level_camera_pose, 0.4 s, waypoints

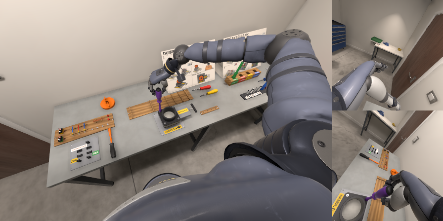R -41 493 431, -1 100 2, -99 -1 -11, 20, tips 15 27 124, 24 65 125, 6 59 125, -10 43 56, -22 42 51. L -506 151 99, -65 54 53, 63 0 78, 96, tips 15 12 123, 21 -106 124, 4 -106 125, -13 -107 122, -28 -104 102. Base. Head -22 57. Camera 1614, 0 84 54, 100 0 0
R490623358499600502401499489020t500500500i500500500m500500500r500500500l500500500 L374538275435554553563500578096t500500500i500500500m500500500r500500500l500500500 B500500500 E500500

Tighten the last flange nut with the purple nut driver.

R489625357498600501413498451005t502522493i498483494m500494498l501499500 L373538275 E501499
